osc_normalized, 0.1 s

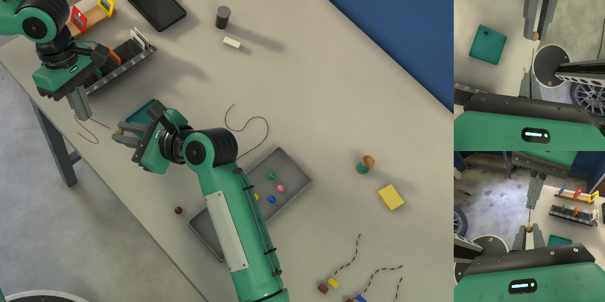R 444 273 161, -45 70 -56, 78 61 14, 15. L 400 351 147, 2 -47 -88, -89 -40 19, 1. Camera 282 -144 1099, 31 28 -91, 85 -51 13

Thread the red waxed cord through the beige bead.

[0.000, 0.000, 0.000, 0.000, 0.000, 0.000, 0.82, 0.007, -0.009, 0.003, 0.000, 0.000, 0.000, 0.91]
